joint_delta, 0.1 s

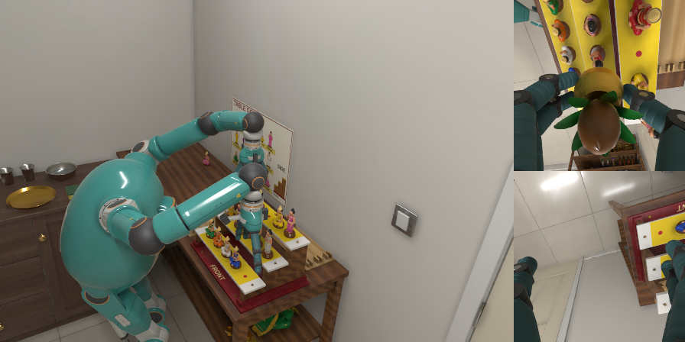R joints 126 92 -80 80 109 -115 -85, 442 -444 1204, 1 1 -100, -24 97 1, 126, tips 0 -75 145, 12 75 146, -12 74 146. L joints 138 25 -77 54 -62 106 79, 470 -71 1211, 1 0 -100, 97 26 1, 42, tips 0 31 145, 12 -29 147, -12 -29 146. Torso joints 453. Base. Camera 350 -1334 1907, 10 89 -45, 100 -8 5

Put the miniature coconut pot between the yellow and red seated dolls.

R501499500502500499504500t500499500i500500500m500500500 L499505501506501499502485t500488497i500509498m500508498 B503491492
